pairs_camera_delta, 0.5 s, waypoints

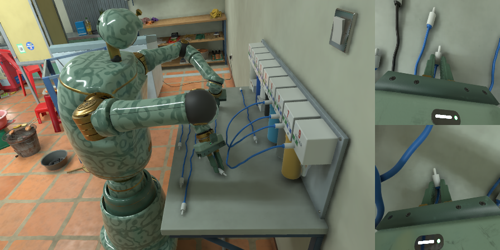R 120 166 920, 37 92 9, -82 37 -43, 14. L 160 -111 1351, 12 46 88, 99 -5 -11, 14. Base. Camera 664, -11 -84 -53

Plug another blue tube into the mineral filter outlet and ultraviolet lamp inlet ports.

R: position x=-46 y=-68 z=-35 rotation rx=-0.3 ry=-0.7 rz=-0.2 grip=-14 | L: position x=-40 y=-61 z=-48 rotation rx=+0.3 ry=+0.9 rz=+0.7 grip=-14 | base forward=+0 left=+0 turn_left=+0.0
